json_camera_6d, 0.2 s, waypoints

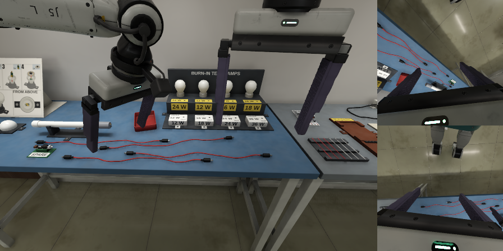R 126 -8 305, 0 84 55, -97 -12 19, 128. L -169 17 419, -37 68 63, -56 38 -74, 128. Base. Camera 453, 0 -84 -55
{"right": {"position": [0.126, -0.008, 0.305], "rotation": [-0.225, 0.534, -0.815, -0.974, -0.124, 0.188], "gripper": 0.128}, "left": {"position": [-0.169, 0.017, 0.419], "rotation": [0.741, 0.627, -0.241, -0.561, 0.380, -0.736], "gripper": 0.128}, "base": [0.000, 0.000, 0.000]}

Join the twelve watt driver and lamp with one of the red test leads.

{"right": {"position": [0.126, -0.008, 0.305], "rotation": [-0.226, 0.534, -0.815, -0.974, -0.124, 0.189], "gripper": 0.128}, "left": {"position": [-0.169, 0.017, 0.419], "rotation": [0.741, 0.627, -0.242, -0.561, 0.379, -0.736], "gripper": 0.128}, "base": [0.004, 0.000, 0.012]}
